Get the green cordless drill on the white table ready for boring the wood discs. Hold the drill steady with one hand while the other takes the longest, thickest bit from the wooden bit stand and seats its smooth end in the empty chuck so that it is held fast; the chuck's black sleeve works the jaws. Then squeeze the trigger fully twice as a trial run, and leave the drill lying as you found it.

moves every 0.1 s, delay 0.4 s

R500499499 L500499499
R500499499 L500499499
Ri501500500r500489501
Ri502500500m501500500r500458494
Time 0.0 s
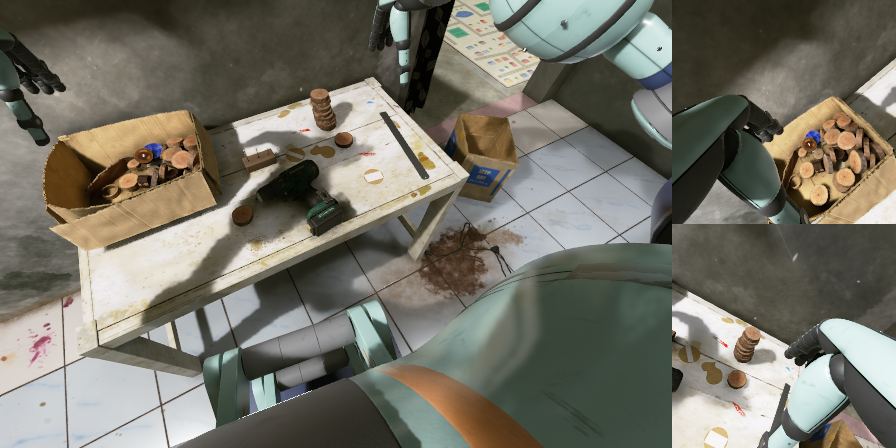C558 R525573379500600499466501594096t515488623i521606624m504606625r487607622e606551323 L402568339500600500533500406096t515512623i521394624m504394625r488393622e376561252

Ri502500500m502500500r502437467
Rm502500500r503450448
Rr502479458
Rr501497480
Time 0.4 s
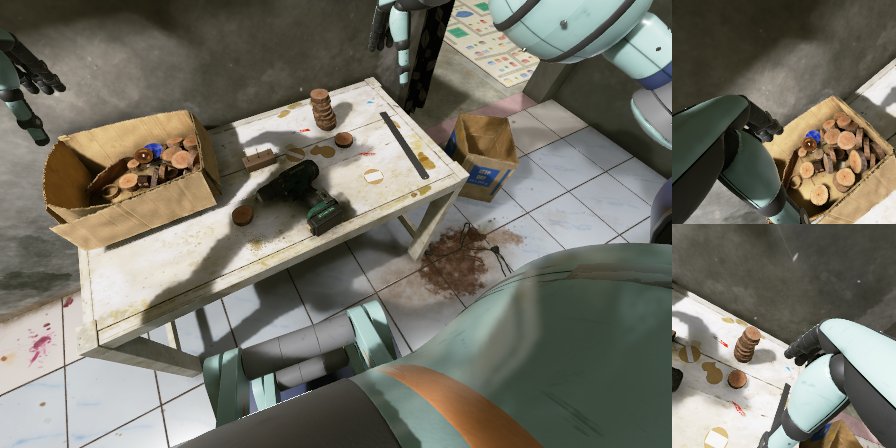C558 R525573380500600499466501594096t515488623i522605624m504606625r487599622e606551323 L402568339500600500533500406096t515512623i521394624m504394625r488393622e376560252

Rr500499493
Rr500500495
Lm500502500
Li498500500m500519499r500511501
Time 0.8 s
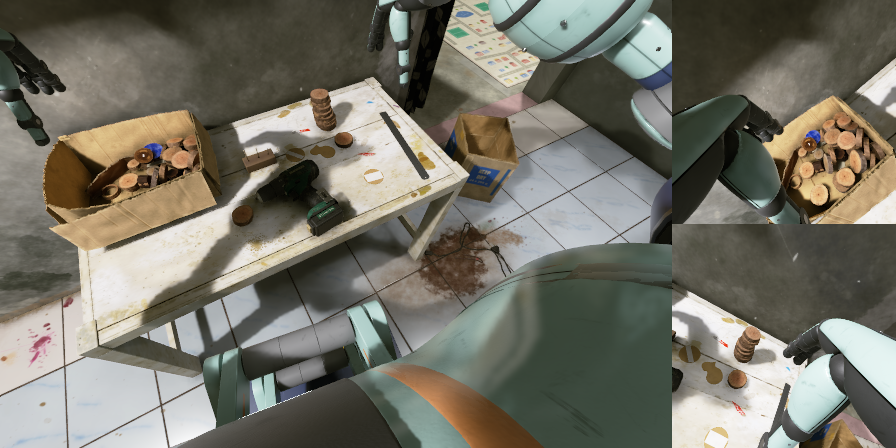C558 R525573380500600499466501594096t515488623i523606624m506606625r490540572e606551323 L402568340500600500533500406096t515512623i521394624m504394625r488393622e376561252

Li496500500m500544485r500542494
Li495500500m501555462r502563467
Lm502540457r503550448
Li498500500m502517470r502522457
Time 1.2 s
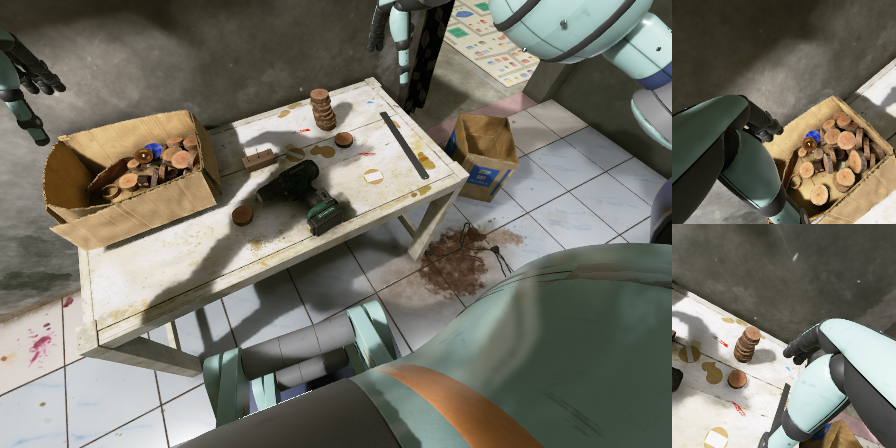C558 R525573380500600499466501594096t515488623i523606624m506606625r490540567e606551323 L402568340500600500533500406096t515512623i521394624m504396625r488394622e376561252

Lr501502478
Lm500501494r500500492
Lm500500495r500500496
Re497497503
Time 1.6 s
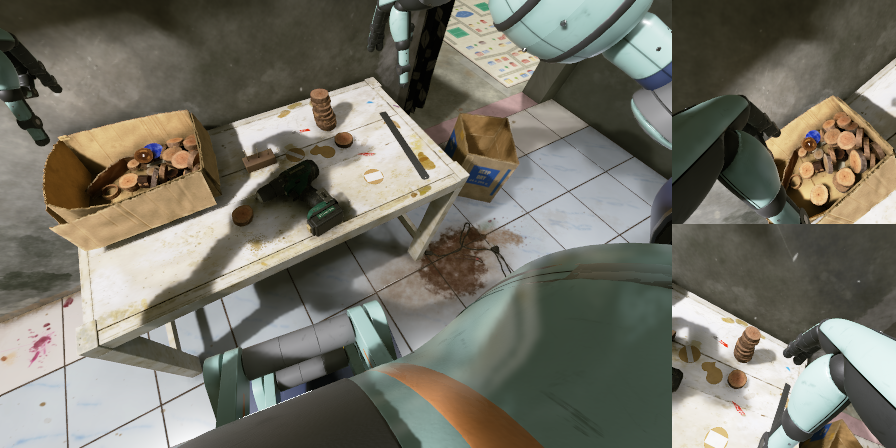C558 R525573380500600499466501594096t515488623i523606624m506606625r490540566e606551323 L402568340500600500533500406073t515512623i516396624m505453591r489457590e376561252

Re499488503
Re500483503
Re500481503
Re499483503
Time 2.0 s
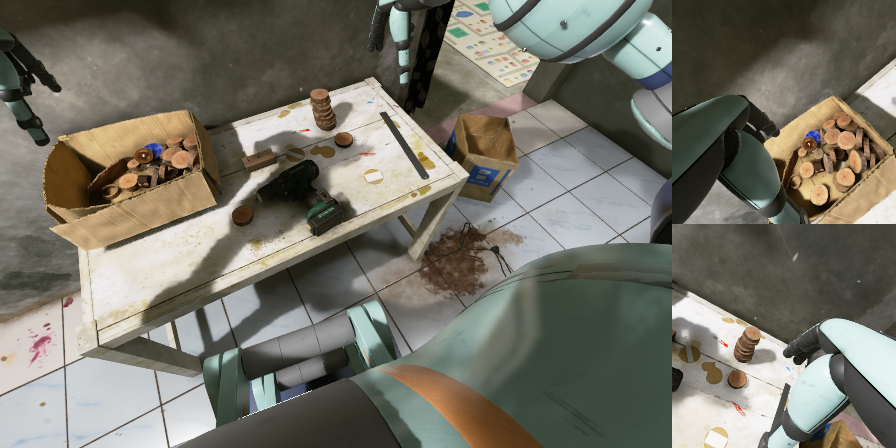C558 R525573379500600499466501594096t515488623i523606624m506606625r490540566e606551323 L402568340500600500533500406072t515512623i515394624m506457575r490460567e376560252

Re498483503
Re497483503
Re498484502
Re496483503 Le503501505
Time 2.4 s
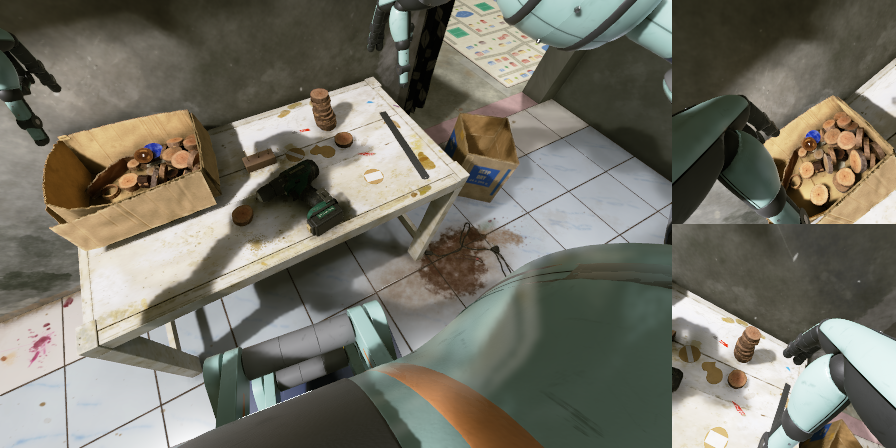C558 R525573380501600499466501594096t515488623i523606624m506606625r490540566e608543323 L402568339500600500533500406072t515512623i515394624m506457574r490460566e376560252

Re497482502
Re496481502
Re494482503
Re493482503
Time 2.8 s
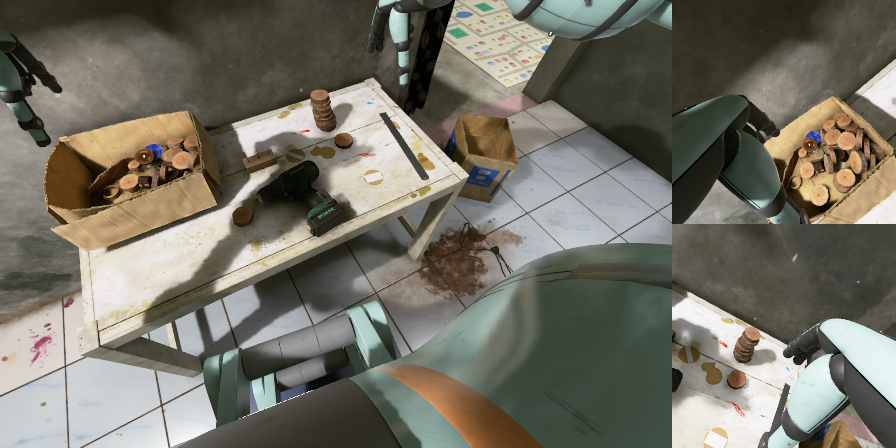C558 R525574379501600499466501594096t515488623i523606624m506606625r490540566e610536322 L402568340500600500533500406072t515512623i515394624m506457574r490460566e376561252

Re493483503
Re492483503
R500499498e491482503
Re490481503
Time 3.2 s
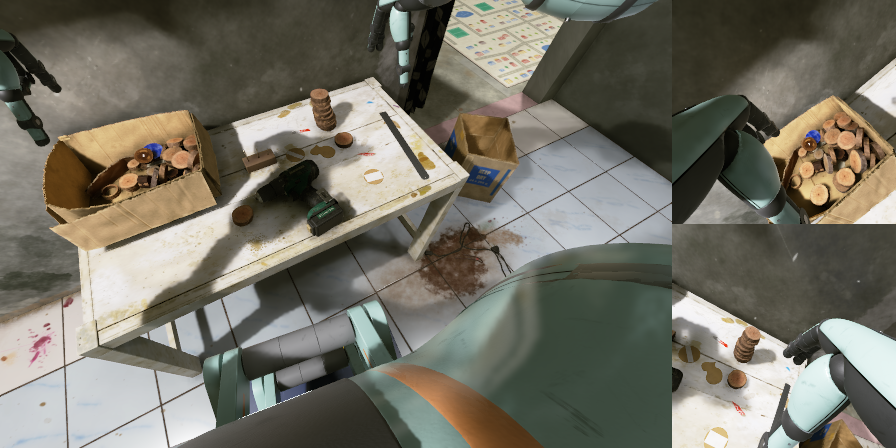C558 R525573380501600499466501594096t515488623i523606624m506606625r490540566e611527321 L402568339500600500533500406072t515512623i515394624m506457574r490460566e376560252

Rt500501500i500496501m500499500e489481503 Lt500499500
R499503499500499502500t500504501i500493501m500496500e490489504 L504503499501499500500t500496501i500504501
R496509499500498504500t500507501i500491501m500493500e494501505 L510509501502499499500t500493501i500507501
R492518500500496508500t500509501i501490500m500490500e495511507 L518518504503498499500t500491501i500509501
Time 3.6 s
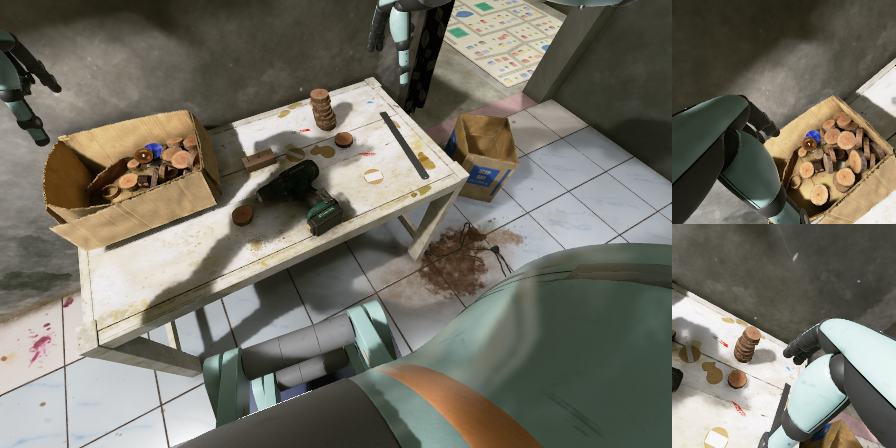C558 R525573379501600499466501594096t515488623i523606624m506606625r490540566e610519320 L402568339500600500533500406072t515512623i515394624m506457574r490460566e376560252

R488528501500494511500t500510500i501490500m500489500 L526527506504496498500t500490500i500509500
R486535502501493514500t500510500i500496500m500489500 L532532507505495497500t500490500i500510500
R484538502501492515500t500505500i500496500m500495500 L534534507506495497500t500489500i500510500
R483539502501492516500t500505500m500496500 L535535508506495498500t500489500i500510500
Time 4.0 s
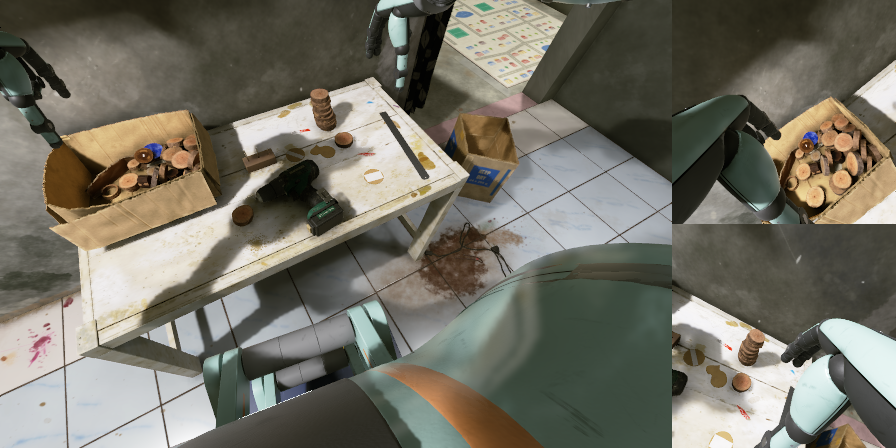C558 R523576380496600499464499593090t515493624i523596626m506601625r490540566e610514319 L405571340501600502534501406063t515507624i515401625m506457574r490460566e377562253

R482540502501492516500t500507500i500496500r500500499 L535536508506495498500t500489500
R482541501501492516500t500501500i500501500m500499500 L535536508506495497500t500496500i500506500
R482541501501492517500t500499500i500501500m500499500 L535536508506495497500t500497500i500505500
R482541501501492517500t500498500i500501500 L534535507506495497500t500497500
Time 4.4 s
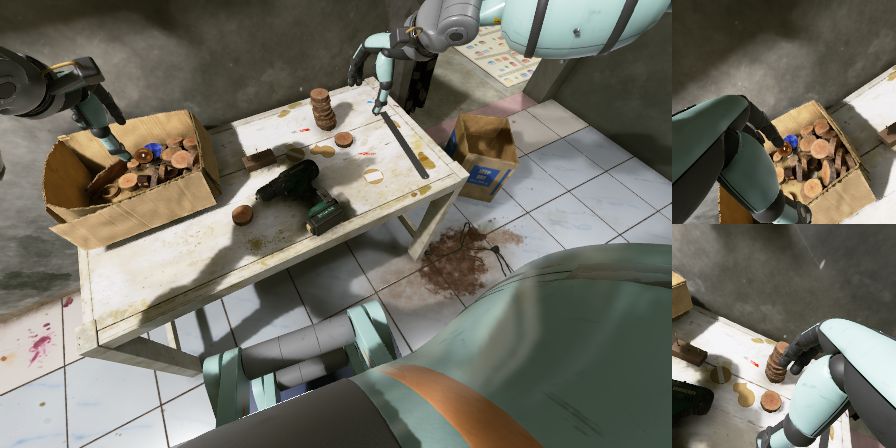C558 R515592381476597498454491588070t515504624i524589626m506590625r490540566e611523320 L419585344504599510542507409043t515493624i515413625m506457574r490460566e382572254

R482541501501492516500r500500501 L535535507506495497500t500499500e527523505
R482540502501492515500 L535536508506495497500t501487498i501514498m500500498r500500498e528521506
R483535502501493514500 L534536508506495498500t500499500i500501500m500499500r500499500
R487528500501494511500 L534536507506495498500m500500501
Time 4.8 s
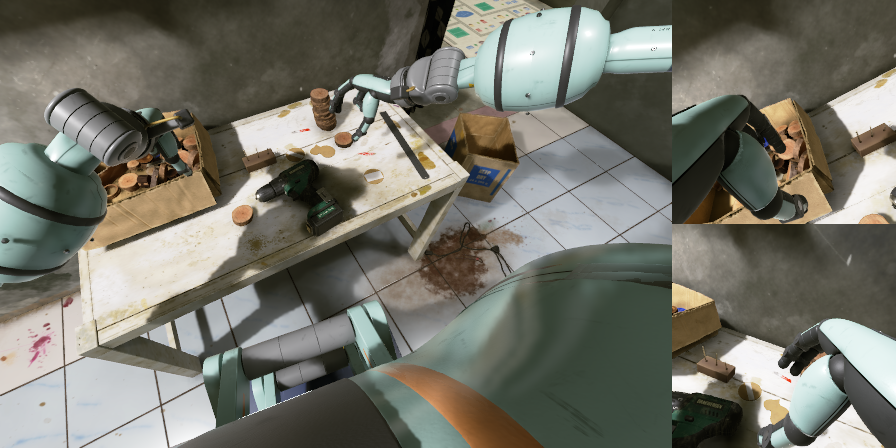C558 R506609382453588494448478582067t515506624i524588626m506588625r490540566e608536324 L434601349507598519549513414032t515486624i515421625m506457574r490460566e392584257

R492518499500496508500 L532532507506495497500i499493501m500500501r500500501
R496508499500498504500 L525525505504496498500
L518518503503497499500
L509508501
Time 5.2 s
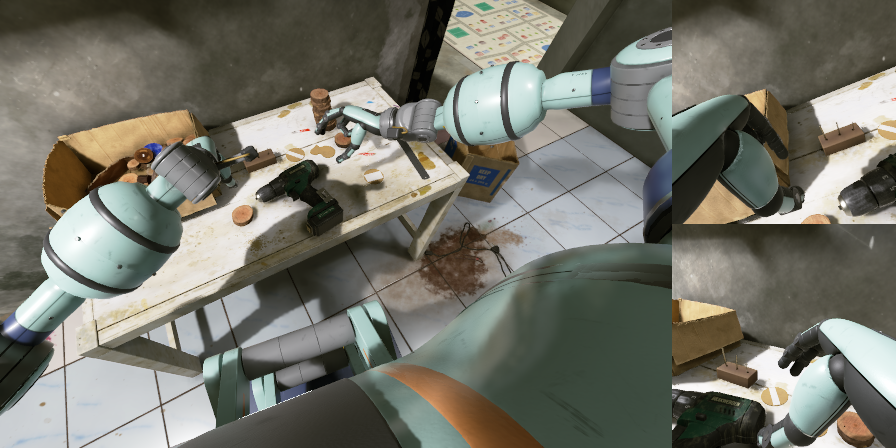C558 R498626383436576488444466576067t515506624i524588626m506588625r490540566e597548329 L449618353509596528556518419023t516480624i516427625m506456574r490460566e404594258

R500499498 L503502499
hold
hold
hold
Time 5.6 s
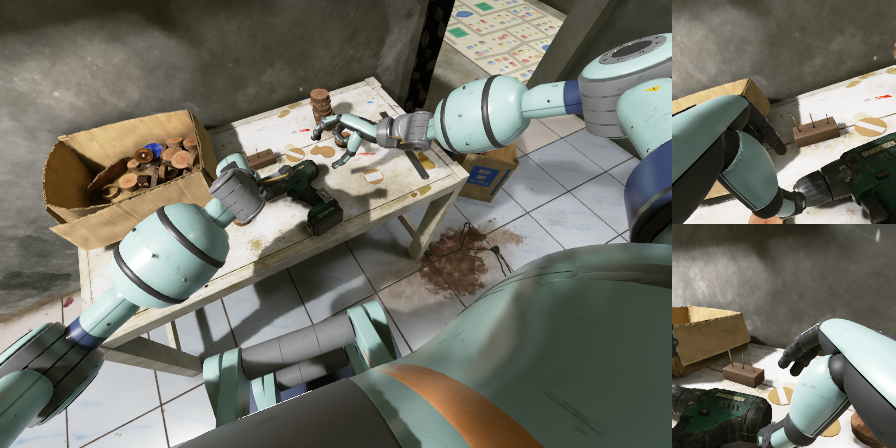C558 R496630383433573486444463574067t515506624i524588626m506588625r490540566e592553331 L459628356510594534561521424029t515483624i515423625m506456574r490460566e415601258

hold
R500499497 L500498499
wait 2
R498501498 L502502498503500502500
R494505497500500501500 L504506498507500506500
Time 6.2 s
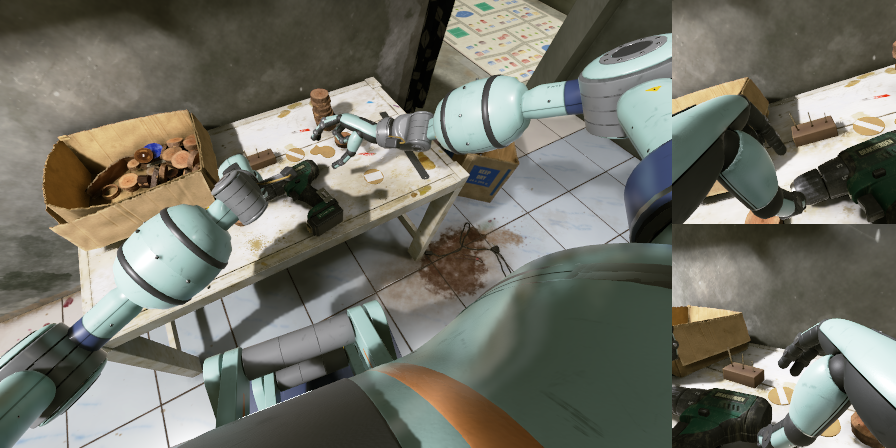C558 R496630383433573486444463574067t515506624i524588626m506588625r490540566e592553331 L459628356510594534561521424029t515484624i515423625m506456574r490460566e416602258

R489511496 L506512499511499511500e508505499
R487514496 L508515500515499514500e512506498
R486516495 L508518500517499515500e515508497
R485515495 L507518501517499515500
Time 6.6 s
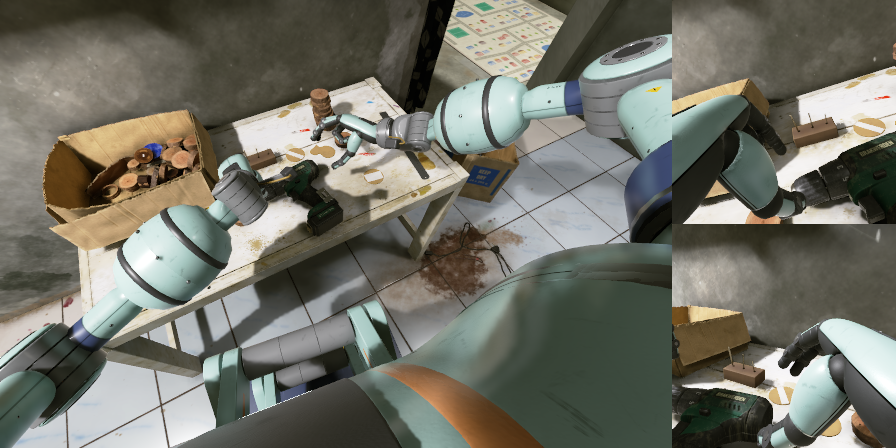C558 R496630383433573486444463574067t515506624i524588626m506588625r490540566e592553331 L459628356509593535561523424029t515484624i515423625m506456574r490460566e416602258

R487513495 L504515503515500512500
R490510497 L502512504512500509500
R493507497 L501507503508500506500
R496504497t500502500i500499500m500498500 L500504502504500504500t500498500i500501500
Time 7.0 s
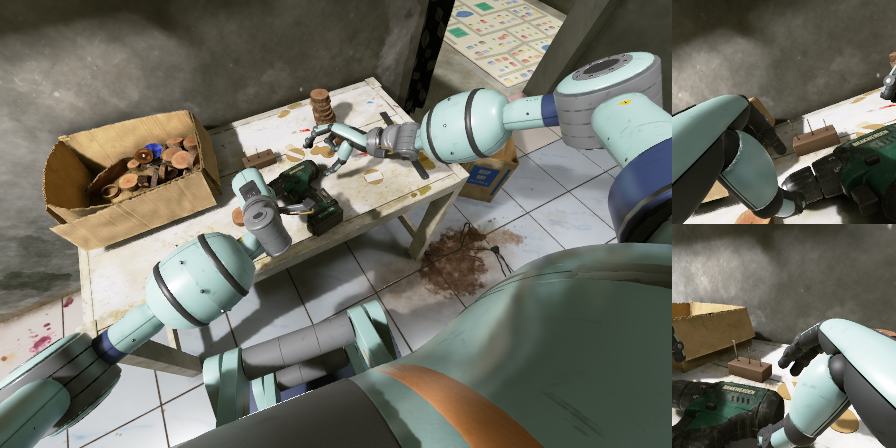C558 R491635382432572485444462574067t515506624i524588626m506588625r490540566e587559331 L461634357494586551556545431029t515484624i515423625m506456574r490460566e420605256

Rt500505500i500496500m500495500 L500501501502500502500t500494500i500505500
Rt500505500i500496500
Rt500505500i500495500m500495500 Lt500495500i500505500
Rt500505500i500495500m500495500 Lt500501500i500505500
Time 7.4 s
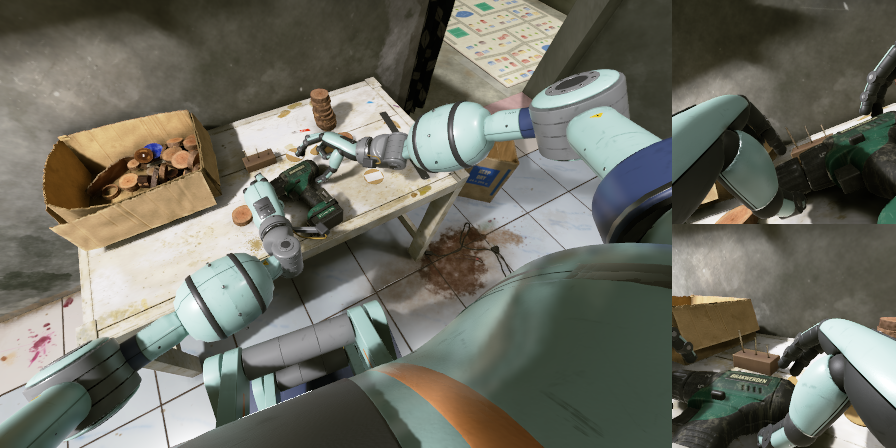C558 R486641380432572485444462574067t515506624i524588626m506588625r490540566e583563331 L462640359480572567547567443029t515484624i515423625m506456574r490460566e425608255

Ri500495500m500495500 Li500505500
Rt500499500i500495500m500495500 Li500505500
R500499498i500495500m500495500 Li500505500
Ri500495500m500495500 Li500502500
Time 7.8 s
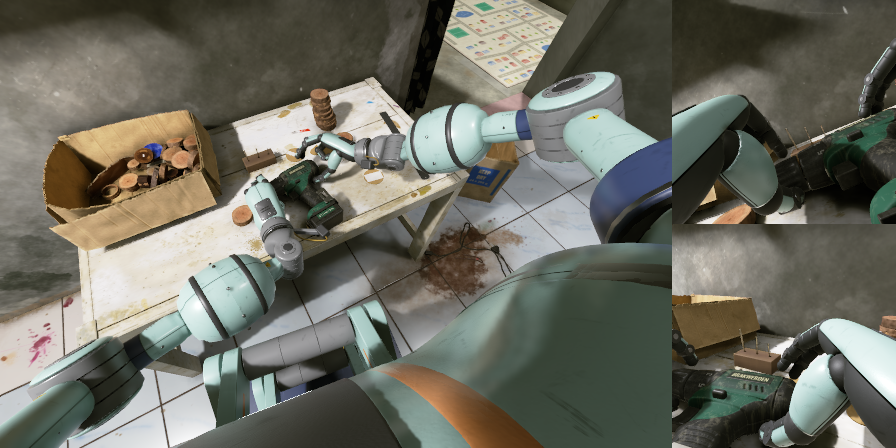C558 R485642380432572486444462574057t515511624i524584626m506582625r490540566e582564331 L462641360478569569546570444022t515479624i515427625m506457574r490460566e426608256

Ri500495500m500495500 Lt501490499i501509498m500500499r500500499
Ri500494500m500495500 Lt501480496i502517495m500500497r500500497
Ri500494500m500499500 Lt502474493i504524491
Rt500510499i499496499m500496498r500500499 Lm500500497r500500497
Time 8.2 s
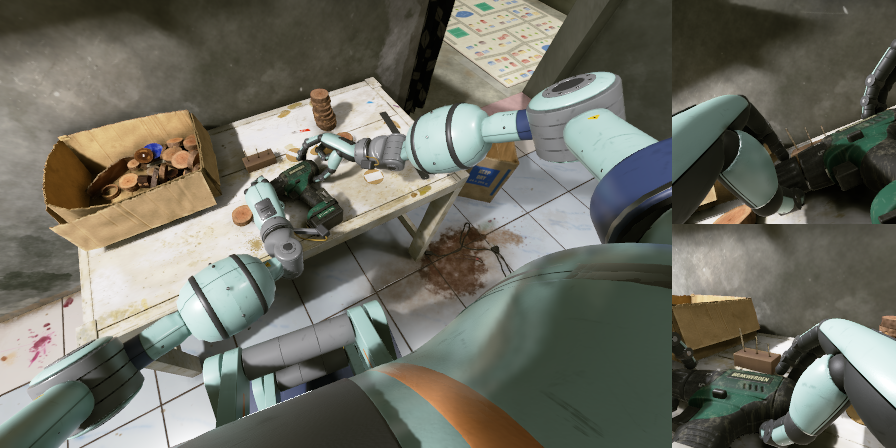C558 R485642380432572486444462574050t515511624i524577626m506576625r490540566e582564331 L462641360478569569546570444021t515480624i515432626m506457574r490460566e426608256

Rt501521498i499492498m500492497r500500497 Lt502479495i503521493m500500497r500500497
Rt502528495i499488497m500488496 Lt501486497i501515496m500500497
Ri499487497r500500497 Lt500491499i500509498m500500497r500499497
Rt501527495i498485497m500486496r500500497 Lt500493499i500507498r500499499
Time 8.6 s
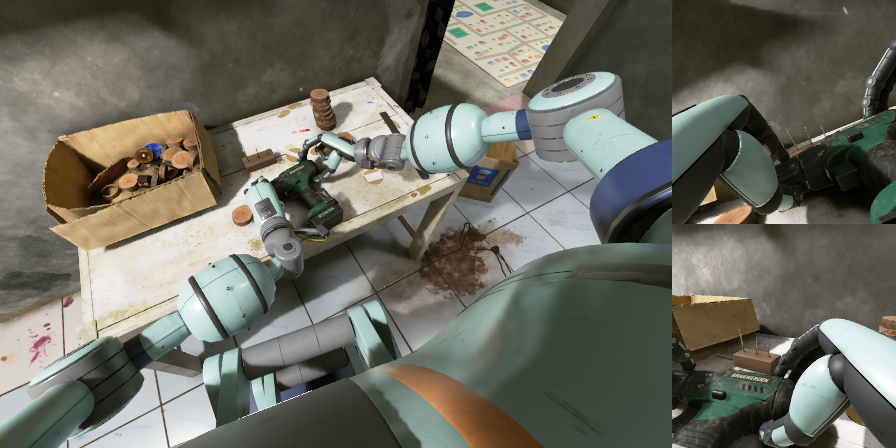C558 R485641381432572486445462574047t515510624i524572626m506572626r490540566e582564331 L462641360478569569546569444016t515477624i516434625m506456572r490460564e426608256

Rr500500497 Lm500500501r500499500
Ri498485496r500500497
Lr500500502
Rr500501497 L498500500496500497500m500500501
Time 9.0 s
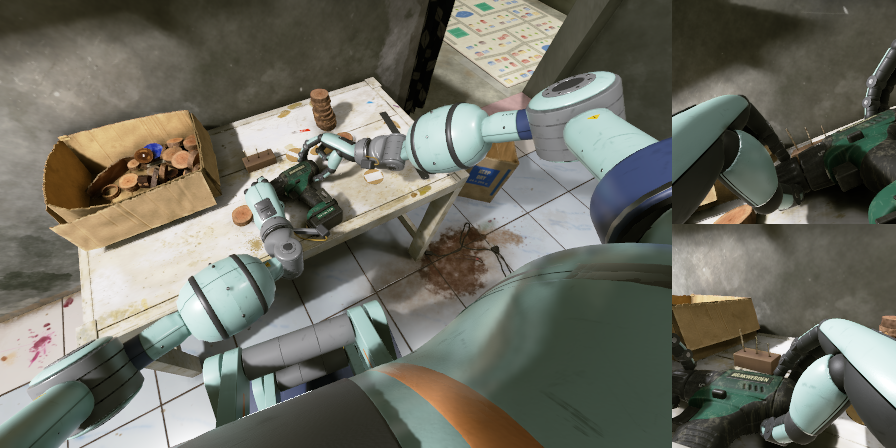C558 R485642380432572486444463574043t515514624i524572625m506571625r490540564e582564331 L462641360478569569546570444016t515477624i516434625m506456569r490460561e426608256

L497500501492500494500i501509498m500500502
L496499502486500490500r500501501
Rt501528494r500501498 L495499503481499485500t501492498e493492510
L495500504477499482500t501490498i501509498e493489514
L495501504475500481500e495488516
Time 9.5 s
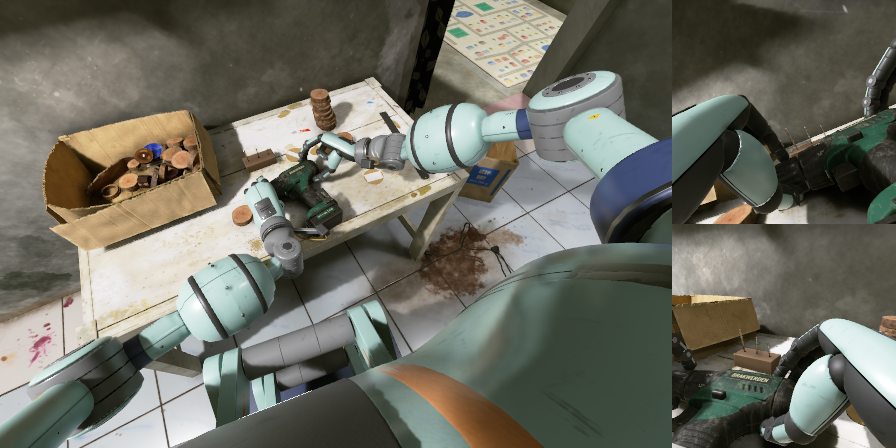C558 R485641380432572485444463574042t515513624i524571625m506570625r490540559e582564331 L462641360479571567547567443017t515477625i515433625m507457569r490459562e425608256

Rr500501499 L495502504474500480500t500493498i500505499e497486518
L495504504474500480500e500485520
L496506503474500480500e503485522
L497507502475500481500t501496500
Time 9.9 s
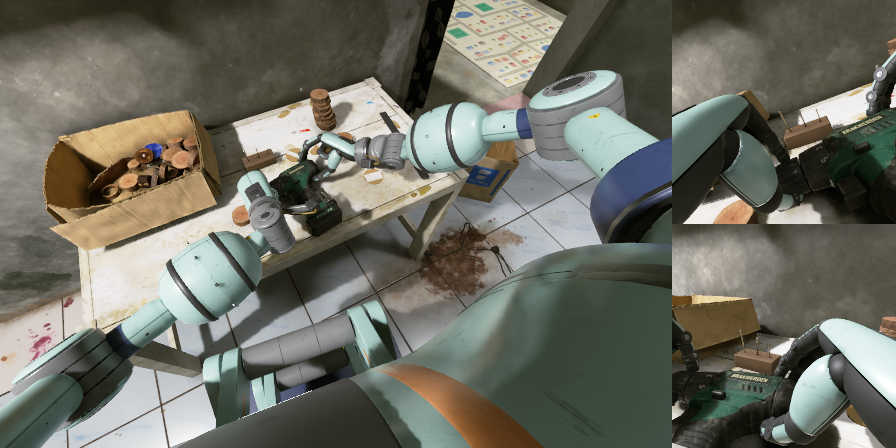C558 R485641381432572485444463574042t515513624i524571625m506570625r490542556e582563332 L461640361496588546558540429015t515477624i516436624m507457570r490460563e422605259

L498507500480500485500
L500506499487500490500
L500506498490500493500i500502500
L500506498490500493500t500493498
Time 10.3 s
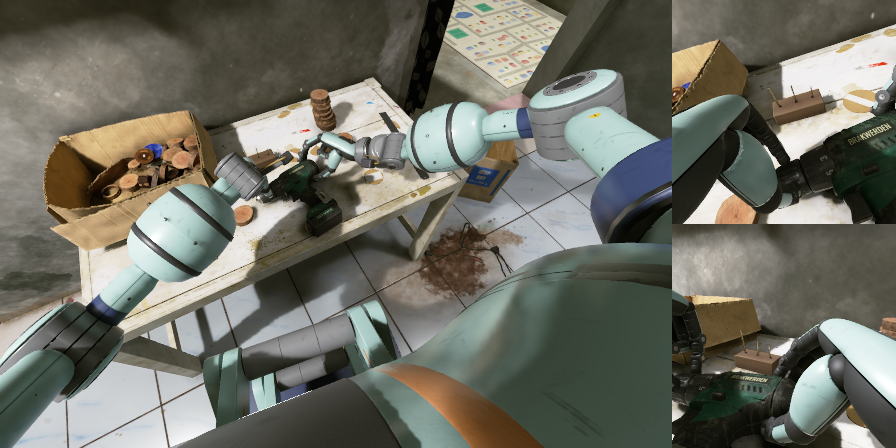C558 R483643378432572486445463574042t516513624i524571625m507570625r490543555e580565328 L458641360524596512562494422011t515473623i516438624m507457570r490460563e417601264

L500506498490500493500
L500507498490500493500i500500501
L499507499485500489500
L498507500481500486500i500499501
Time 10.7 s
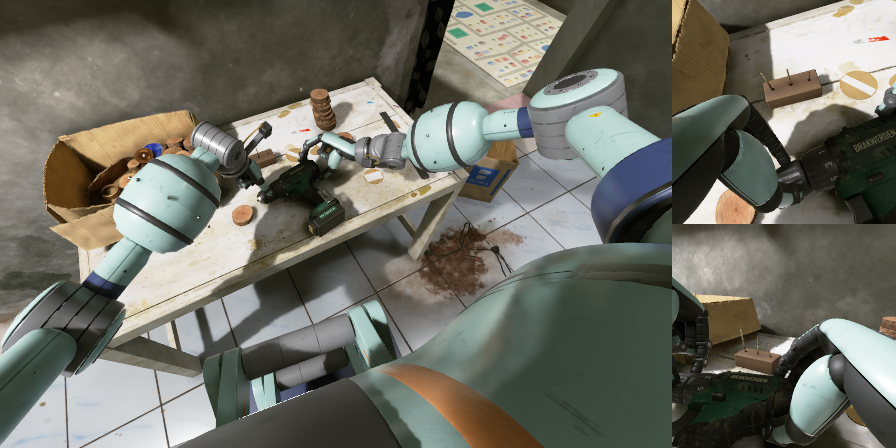C558 R485641380433572485444463574042t515513624i524571625m507571625r490543555e582563332 L460639363540591492560467427012t516475624i516440624m507457570r490460563e422595271

L500506498484500488500
L502505496489500492500t500496499i500499500
Rt504528495i499487497 L502505495494500495500
hold
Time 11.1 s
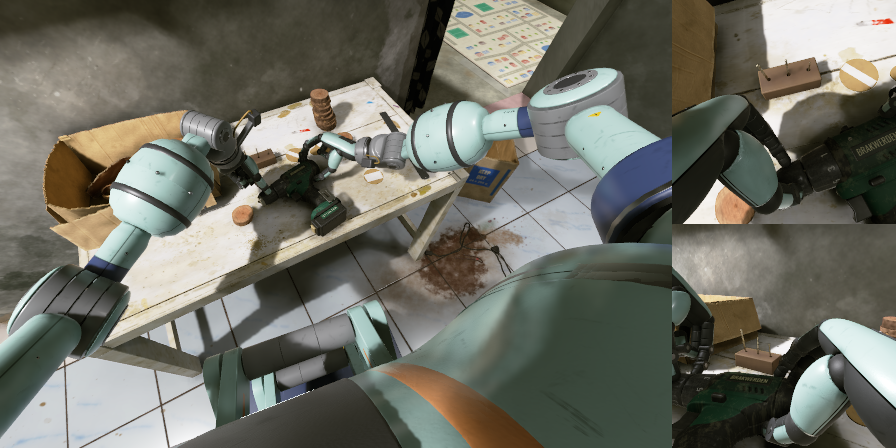C558 R485641380433572485444463574043t514513624i524571625m507571626r490543555e582563332 L460639363549585481555452432012t516476624i516440624m507457570r490460563e424591276

L502503496499500500500
Lt500496500i500501501
Rt506528495 Li500501500
L500499498500500500500
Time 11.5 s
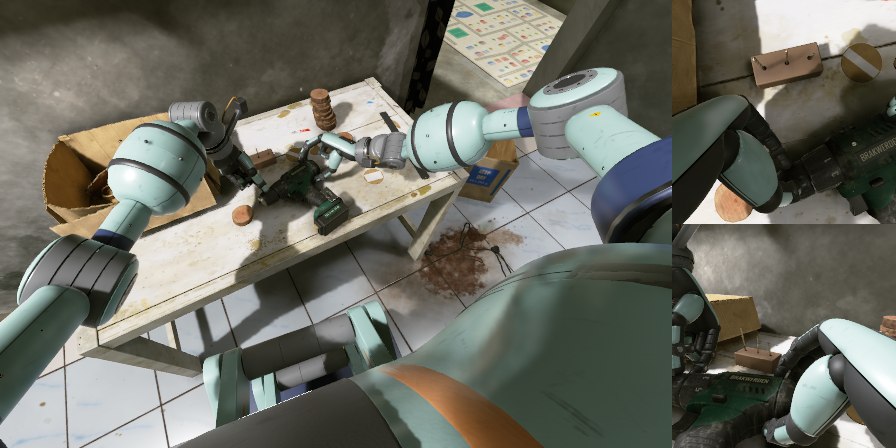C558 R486641380433573485443463574043t513513624i524571625m507571626r490543555e582563332 L459640363562570465545431443008t516473623i517444623m507457571r490460563e428585282

hold
Lt499495499i500502500
hold
L500499498i500503499
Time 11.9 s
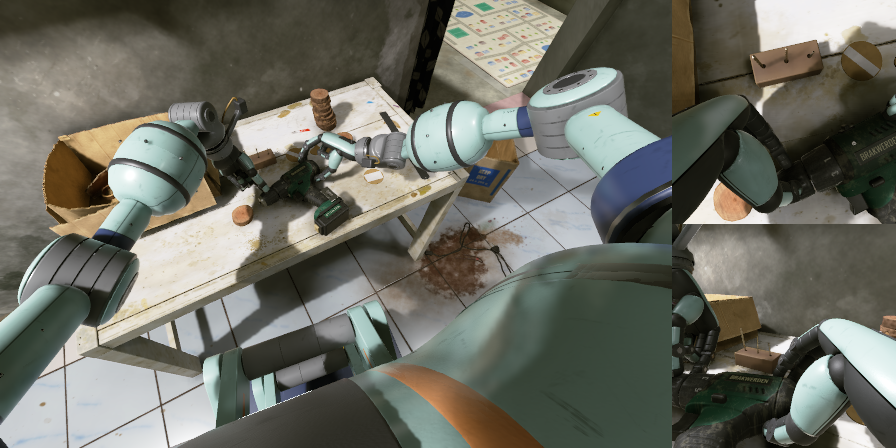C558 R485641380433573485443463574043t513514624i525571625m507571626r490543555e582563332 L459640363563569465545431444008t516473624i517443624m507456571r490460563e428585282

Rt507528494m499485494 Lt500495499i500504499
L501499497
hold
Lt500495499i500503499
hold
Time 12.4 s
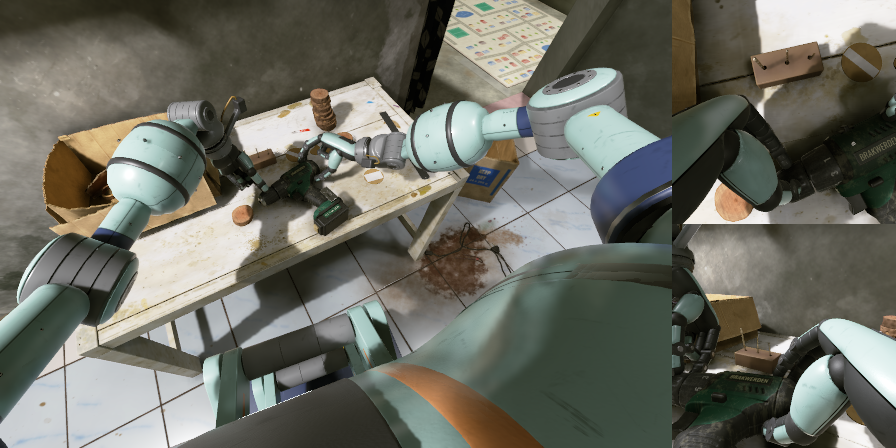C558 R485641380433573485443463574043t514514624i525571626m507571626r490543555e582563332 L459639363563569465545430444007t515471624i516442624m507456571r490460563e428585282

Lt500497499i500502499r500500501
Lt500503501i500494501m500500502r500500502
Lt500511501i499485501r500500503
Lt500514501i499481501m500500502
Lt499513500m500500502
Lt500506500
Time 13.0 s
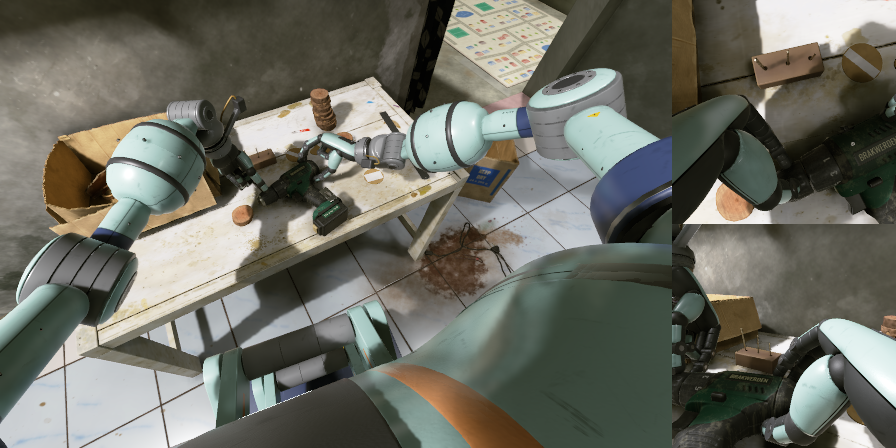C558 R485641380433572485443463574042t515514624i525571626m507571626r490543555e582563332 L459639363563569465545431444006t515470624i516442624m507456571r490460563e428585282

hold
hold
L501499497502500502500t500499500
L503501496505499505500
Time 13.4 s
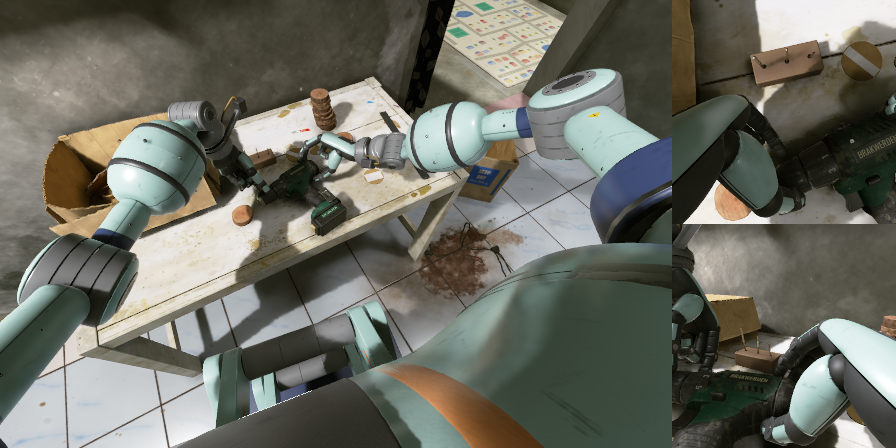C558 R485641380433572485443463574042t515514624i525571626m507571626r490543555e582563331 L459640363563569464545430444025t515481625i515426625m507457573r490460566e428585282

L504502494510498509500
L506500492516497514500
L507498491520496518500
L507497491523497520500
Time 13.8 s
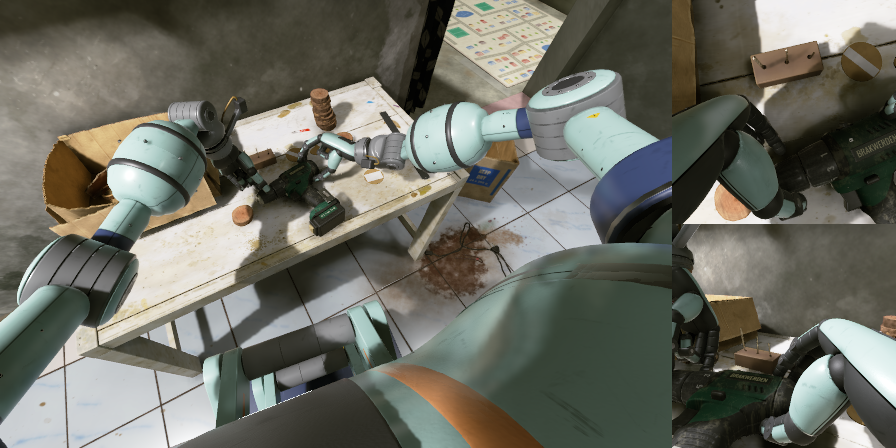C558 R485641380432572485444463574042t516514624i525571626m507571626r490543555e582563331 L460640363562570465546432443030t515485624i515422625m507456574r490460566e428586281

L507497492525499522500
L508499492525500522500i500501500
L508499492525500523500
L507500493525500523500i501504500e504509490
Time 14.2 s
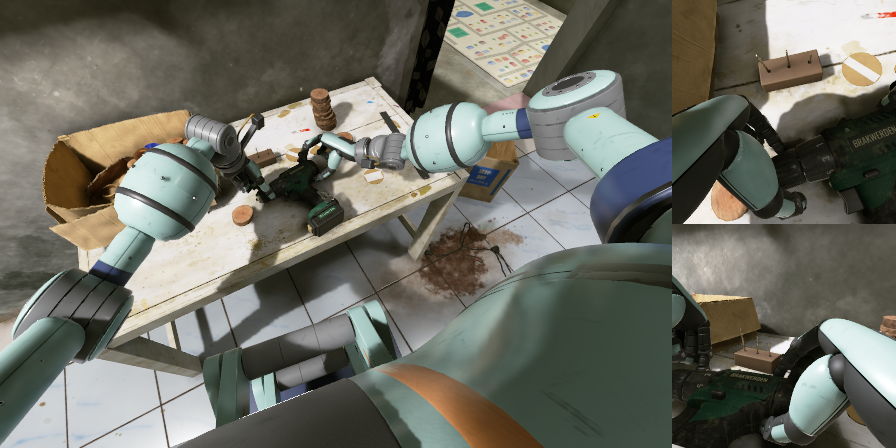C558 R485641380432572485444463574042t517514624i525571626m507571625r490543555e582563331 L461641361550585481558451435030t515484624i515422625m507456574r490460566e424594272

L506501493525500522500i501505500
L506501494524501522500i501506500
L505502495521501520500i500506500
L504502496516500514500
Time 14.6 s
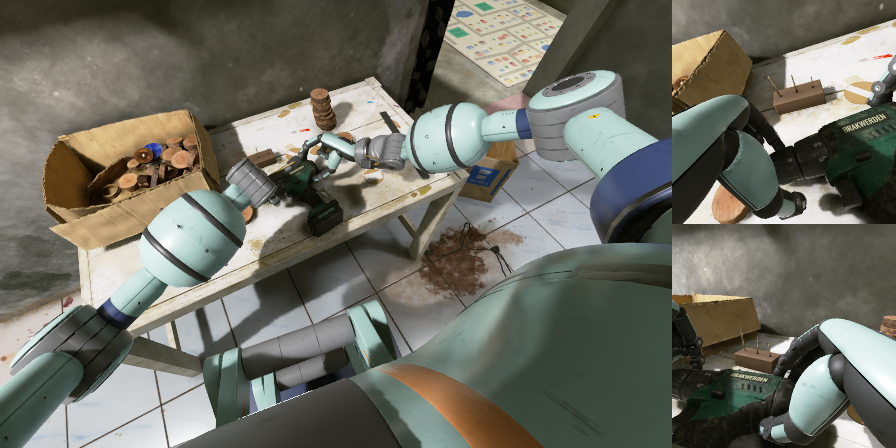C558 R485641380432572485444463574042t517514624i525571626m507570625r490543555e582564331 L463641359514597521568506427031t515484624i515419625m507456574r490460566e423602263

L502502497510500509500
L501500498505500505500
Rt503528495i497486497 Li501504499
hold
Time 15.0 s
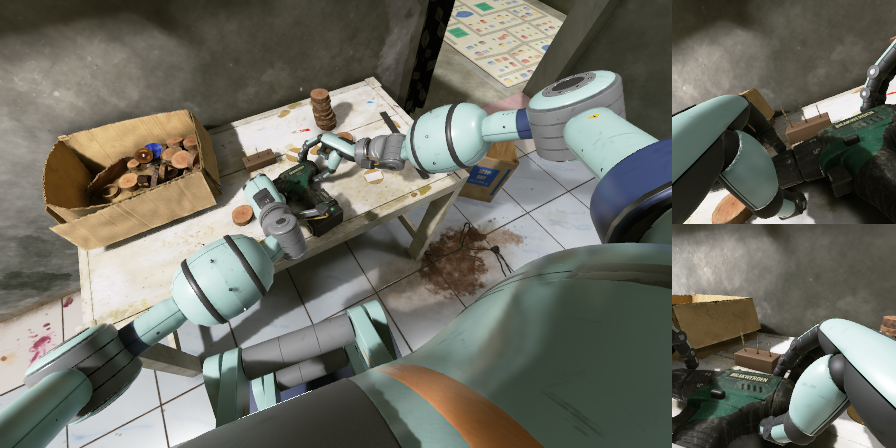C558 R485641380432572485444463574042t517514624i525571626m507570625r490543555e582564331 L464641358485583554558551437030t515484624i515421626m507456574r490460566e426606259

R500499498 Li500504499
hold
L498500501500501500500
L496500502501502500500i500503500
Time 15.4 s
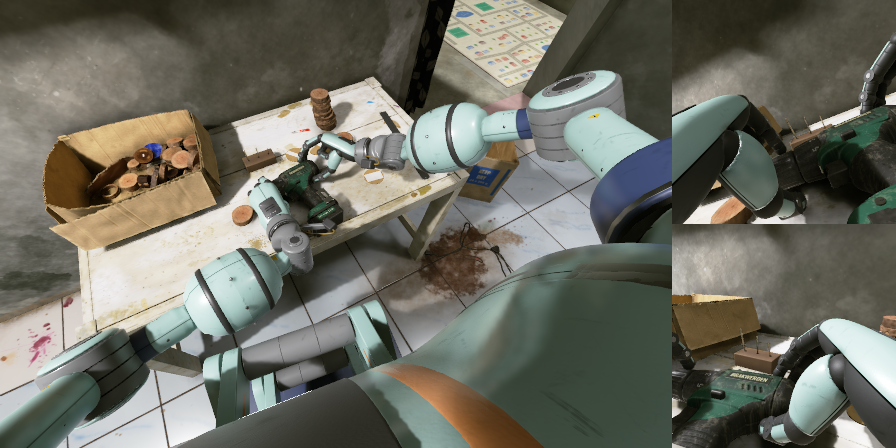C558 R485641380432572485444463574042t517514624i525571626m507570625r490543555e582564331 L464641358478576561553562442030t515484624i515422626m507456574r490460566e428607258

Rt502528494m499487495 L494501504501503501500
L493501505501504501500i500501500
L494501505501504500500
L497500503501502500500t500501500i500498500e497495506
L498500501501501501500i500497500
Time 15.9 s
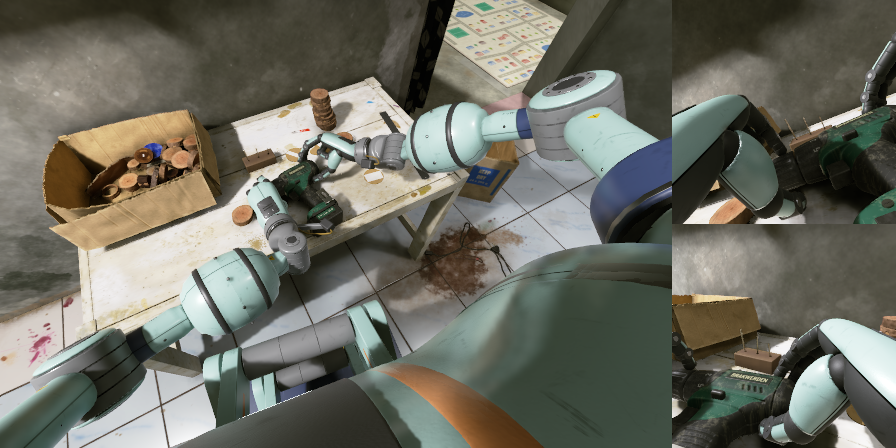C558 R485641380432572485444463574042t517513625i524571626m506570625r490543555e582564331 L464641359479575562552563442028t515484624i515425625m507456574r490460566e426606258

hold
Lt499502500
Lt499498500i500502500
Lt499496500i500504500
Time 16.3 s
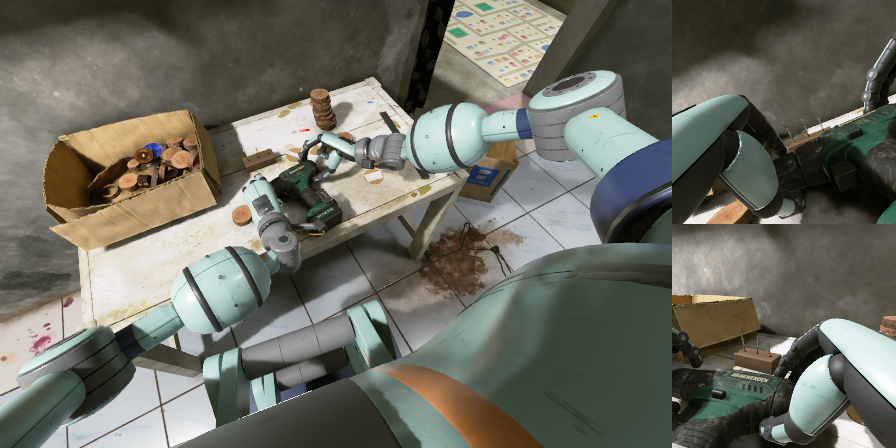C558 R485641380432572485444463574042t516514624i523571626m506570625r490543555e582564331 L462642361481575564549563440027t515483624i515425625m507456574r490460566e423605259

Rt501528494i499486496 Lt499496500
Lt500496500i500504500
Lt500496500i500504500
hold
Lt500497500i500499500
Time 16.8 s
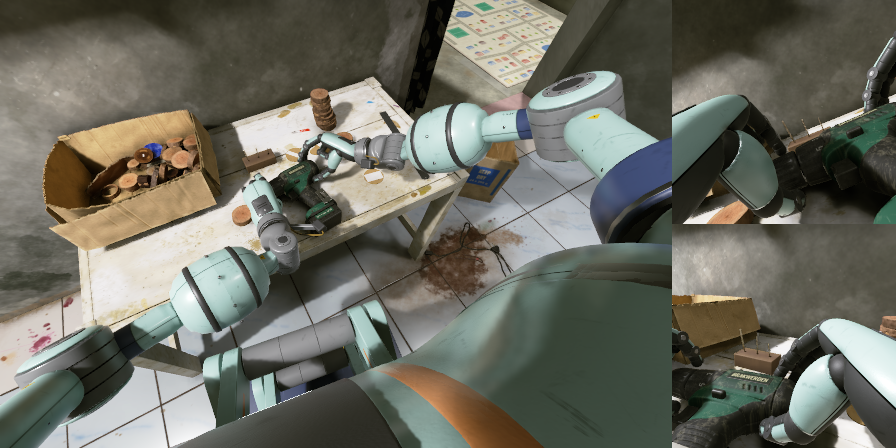C558 R485641380432572485444462574042t516514624i523571626m506570625r490543555e582564331 L461642361481574564548564440025t515481624i515425625m507456574r490460566e423605259

Lt500497499i500504499
Lt501491498i501511498m500500497r500500498
Rt500528494 Lt501485496i502517496r500500497
Lt501485496m500500497
Lt501484496i502516496m500500497r500500497
Lm500500497r500500497
Lm500500497
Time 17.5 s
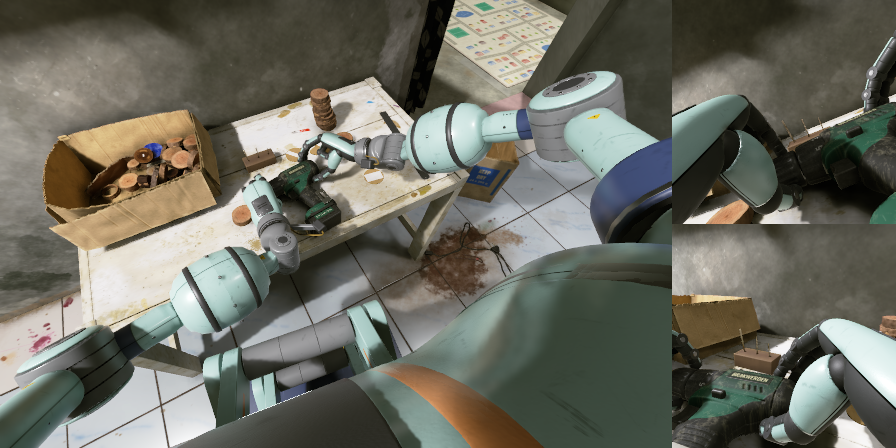C558 R485641380432572485444463574042t516514624i524571625m506570625r490543555e582564331 L461642361481574564548564440019t515476624i515428625m507456573r490460565e423605259

Lm500500497r500499497
L500499499499500499500
Rt499528494i499487497 L500498500496500496500m500500497r500499497
L499497501491500493500
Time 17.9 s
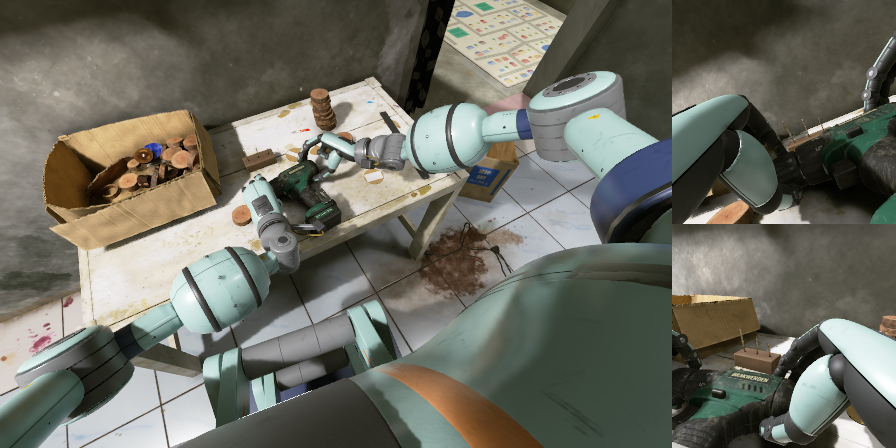C558 R485641380432572485444463574042t516514624i524571625m506570625r490543555e582564331 L461642361481574564548564440018t515475624i515429625m507456569r490460561e423605259

L497497502485500489500
L497497503483500486500t502483496i502515497m500499498r500499499
L498498502486500488500
L499499500489500492500e497492509
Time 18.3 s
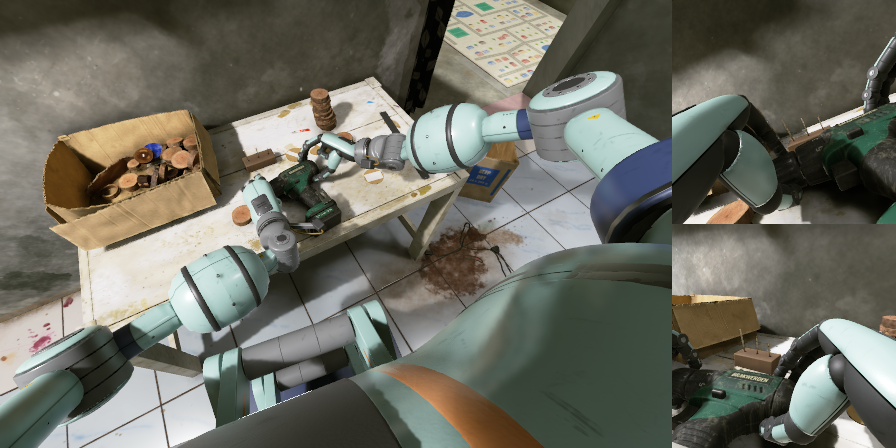C558 R485641380432572485444463574042t516514624i524571625m506570625r490543555e582564331 L461642361483576562550561439018t515475624i515429625m507456566r490459558e423605259

L499499500490500493500
L499499501491500493500
L499500501492500494500
L498500501490500492500
